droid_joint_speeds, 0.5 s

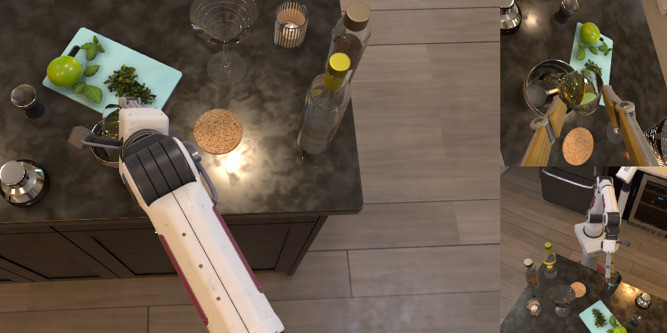R joints -72 10 77 0 51 -64, 213 596 1282, 21 63 -75, 63 50 59, 51. Camera 62 210 2115, 26 21 -94, 68 -74 2

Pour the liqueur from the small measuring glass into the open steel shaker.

[-0.01, 0.01, 0.00, 0.02, -0.04, -0.72, 0.71]
